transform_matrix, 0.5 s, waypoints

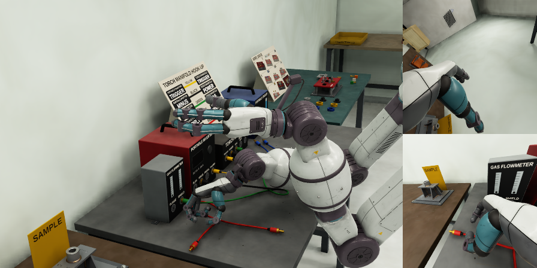R 764 83 55, 13 60 -79, 97 -25 -3, 14, tips 24 34 133, 26 83 136, 9 54 92. L 693 376 547, 95 -31 10, -31 -95 -2, 119, tips 21 14 152, 30 -130 154, 6 -130 154. Base. Camera 467 1378 881, 20 -91 -36, -98 -20 -4
right matrix: 0.218 0.967 0.133 0.764 0.757 -0.253 0.603 0.083 0.616 -0.031 -0.787 0.055; gripper: 0.014; thumb: 0.024 0.034 0.133; index: 0.026 0.083 0.136; middle: 0.009 0.054 0.092
left matrix: -0.098 -0.309 0.946 0.693 0.012 -0.951 -0.309 0.376 0.995 -0.019 0.096 0.547; gripper: 0.119; thumb: 0.021 0.014 0.152; index: 0.030 -0.130 0.154; middle: 0.006 -0.130 0.154
base: 0.000 0.000 0.000

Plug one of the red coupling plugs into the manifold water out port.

right matrix: 0.218 0.967 0.135 0.771 0.753 -0.255 0.607 0.101 0.621 -0.030 -0.783 0.045; gripper: 0.013; middle: 0.009 0.054 0.093
left matrix: -0.098 -0.310 0.946 0.693 0.011 -0.951 -0.310 0.376 0.995 -0.019 0.096 0.547; thumb: 0.021 0.013 0.152
